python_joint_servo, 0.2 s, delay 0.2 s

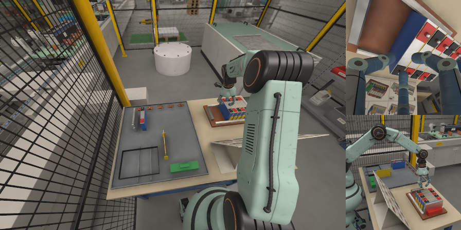R joints 17 40 80 -18 53 83, 560 -245 147, -1 -28 -96, 1 -96 28, 32, tips 0 -24 145, 21 12 145, -20 12 145. Torso joints 318. Base. Camera 45 199 705, 63 -9 -77, -14 -99 0
arm.servo_j([0.302, 0.697, 1.395, -0.312, 0.924, 1.443])
arm.gripper.move(0.032)
arm.move_thumb(0.000, -0.024, 0.145)
arm.move_index(0.021, 0.012, 0.145)
arm.move_middle(-0.020, 0.012, 0.145)
torso.move(0.318)
base.move(0.000, 0.000, 0.000)

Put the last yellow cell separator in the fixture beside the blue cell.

arm.servo_j([0.171, 0.520, 1.680, -0.260, 0.851, 1.571])
arm.gripper.move(0.022)
arm.move_thumb(0.000, -0.020, 0.146)
arm.move_index(0.016, 0.009, 0.145)
arm.move_middle(-0.015, 0.009, 0.145)
